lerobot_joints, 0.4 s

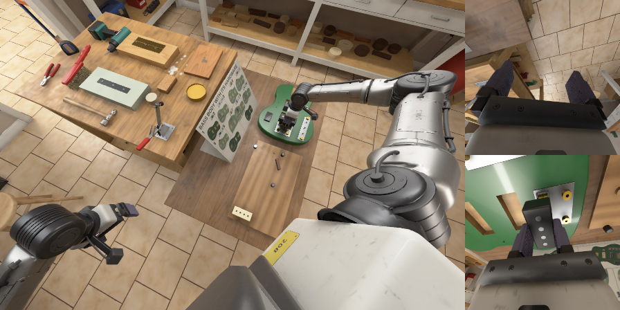R joints 30 81 -66 94 78 -55 -11, 356 -561 109, 0 1 -100, -43 90 1, 37. L joints 62 56 -67 128 77 -99 68, 400 240 315, 0 0 -100, 0 100 0, 94. Torso joints 416. Base. Camera 201 -36 808, 26 -23 -94, -66 -75 0
{"right_j1.pos": 29.6, "right_j2.pos": 81.0, "right_j3.pos": -66.1, "right_j4.pos": 93.8, "right_j5.pos": 78.1, "right_j6.pos": -54.9, "right_j7.pos": -10.8, "right_grip.pos": 40, "left_j1.pos": 61.9, "left_j2.pos": 55.9, "left_j3.pos": -67.0, "left_j4.pos": 128.3, "left_j5.pos": 77.4, "left_j6.pos": -98.8, "left_j7.pos": 68.3, "left_grip.pos": 100, "t1.pos": 416.0, "forward.pos": 0.0, "left.pos": 0.0, "turn_left.pos": 0.0}

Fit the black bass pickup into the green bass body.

{"right_j1.pos": 32.4, "right_j2.pos": 75.9, "right_j3.pos": -68.0, "right_j4.pos": 77.8, "right_j5.pos": 83.8, "right_j6.pos": -53.8, "right_j7.pos": -24.0, "right_grip.pos": 29, "left_j1.pos": 62.0, "left_j2.pos": 55.9, "left_j3.pos": -67.0, "left_j4.pos": 128.3, "left_j5.pos": 77.5, "left_j6.pos": -98.9, "left_j7.pos": 68.3, "left_grip.pos": 100, "t1.pos": 415.2, "forward.pos": -0.1, "left.pos": -0.1, "turn_left.pos": 0.0}
